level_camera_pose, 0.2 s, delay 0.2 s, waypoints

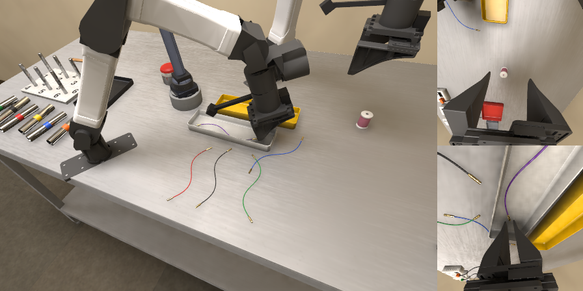R 65 460 447, 27 96 2, -6 0 100, 13. L 287 311 519, -1 100 -1, 49 2 87, 75. Camera 478, -7 74 67, 100 9 0
R516615362527596502494500600013 L572578380499600499549502587075

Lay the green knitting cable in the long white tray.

L571578380498600499549502587075
